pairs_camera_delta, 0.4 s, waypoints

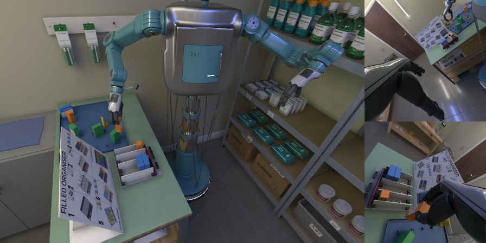R -323 -9 1000, -8 75 66, -15 65 -75, 26, tips 15 26 124, 21 67 125, 4 67 126. L 466 -98 855, -6 77 63, 83 -31 46, 96, tips 15 12 123, 21 -106 124, 4 -106 125. Base. Camera 857, 6 -77 -63

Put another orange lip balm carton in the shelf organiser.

R: position x=+66 y=+54 z=-17 rotation rx=+0.1 ry=-22.7 rz=-21.1 grip=-14 thumb thumb_x=+1 thumb_y=+11 thumb_z=-3 index index_x=+0 index_y=-6 index_z=-1 middle middle_x=+0 middle_y=-3 middle_z=-1 | L: position x=+0 y=+0 z=+0 thumb thumb_x=+0 thumb_y=+0 thumb_z=+0 index index_x=+0 index_y=+0 index_z=+0 middle middle_x=+0 middle_y=+0 middle_z=+0 | base forward=+0 left=+0 turn_left=+0.0
